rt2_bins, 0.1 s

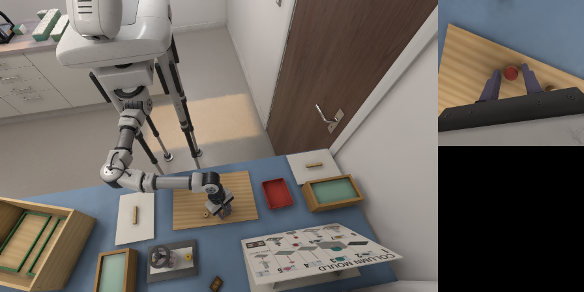R 745 327 30, 27 17 -95, 54 -84 1, 40. Base. Camera 984 314 932, -55 3 -83, 15 99 -5

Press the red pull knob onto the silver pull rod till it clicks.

0 128 128 128 128 128 128 163 128 128 128
